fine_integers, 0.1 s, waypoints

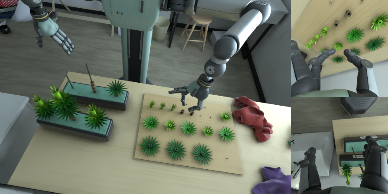R 372 -318 252, 0 0 -100, 0 100 0, 126, tips 0 -75 145, 23 74 147, 0 74 147, -23 74 147. L 516 355 149, 19 -16 -97, 65 76 1, 21, tips 0 21 145, 23 -102 130, 0 -18 146, -23 -102 129. Base. Camera 936 159 805, -55 -1 -84, -14 99 8
37159,-31822,25187,-2,31391,16,12610,0,-7534,14508,2303,7367,14673,0,7366,14673,-2303,7366,14673,51581,35546,14876,10138,27177,-1214,2121,0,2053,14480,2303,-10207,12962,0,-1838,14631,-2303,-10206,12935,0,0,0

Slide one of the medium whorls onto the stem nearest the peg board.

37104,-31835,25191,9,31420,-20,12610,0,-7528,14510,2303,7360,14675,0,7360,14675,-2303,7360,14675,53367,44169,12586,11209,27331,-1044,2083,0,2032,14477,2303,-10077,13100,0,-1710,14663,-2303,-10237,12941,60,-37,4
